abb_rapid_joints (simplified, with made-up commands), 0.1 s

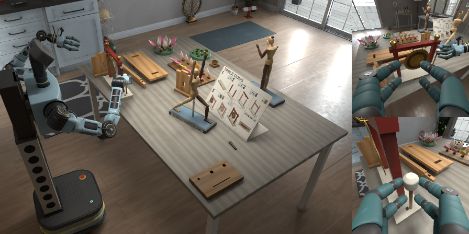R joints 50 4 -45 92 -132 57 -95, 548 161 167, 42 80 -42, 88 -47 0, 23, tips 19 -19 131, 19 21 131, -19 15 129, -19 -14 129. L joints 110 136 -68 129 -54 63 -110, 332 439 331, 89 -27 -37, -29 -96 0, 34, tips 18 25 131, 19 -25 131, -19 -25 131, -19 25 131. Torso joints 591. Base. Camera 20 -1583 1266, 36 70 -62, 89 -45 1
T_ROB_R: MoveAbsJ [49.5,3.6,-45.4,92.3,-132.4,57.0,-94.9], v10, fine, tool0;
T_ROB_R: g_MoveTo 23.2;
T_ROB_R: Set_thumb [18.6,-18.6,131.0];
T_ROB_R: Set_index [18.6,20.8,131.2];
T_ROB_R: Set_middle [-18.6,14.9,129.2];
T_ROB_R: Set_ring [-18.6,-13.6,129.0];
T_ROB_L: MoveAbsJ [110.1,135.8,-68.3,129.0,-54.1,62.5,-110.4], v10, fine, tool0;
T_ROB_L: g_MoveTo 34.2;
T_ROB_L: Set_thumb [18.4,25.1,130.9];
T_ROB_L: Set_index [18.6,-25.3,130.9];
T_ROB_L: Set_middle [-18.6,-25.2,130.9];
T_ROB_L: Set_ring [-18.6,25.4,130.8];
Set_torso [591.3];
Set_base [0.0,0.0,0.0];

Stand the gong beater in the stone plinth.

T_ROB_R: MoveAbsJ [48.4,3.3,-46.5,93.9,-134.5,56.8,-93.1], v100, fine, tool0;
T_ROB_R: g_MoveTo 8.6;
T_ROB_R: Set_thumb [18.5,-14.9,130.2];
T_ROB_R: Set_index [18.6,15.6,130.1];
T_ROB_R: Set_middle [-18.6,17.2,130.4];
T_ROB_R: Set_ring [-18.6,-15.9,130.3];
T_ROB_L: g_MoveTo 34.6;
T_ROB_L: Set_index [18.6,-25.2,130.9];
T_ROB_L: Set_middle [-18.6,-25.1,130.9];
T_ROB_L: Set_ring [-18.6,25.5,130.7];
Set_base [-0.1,0.1,0.0];
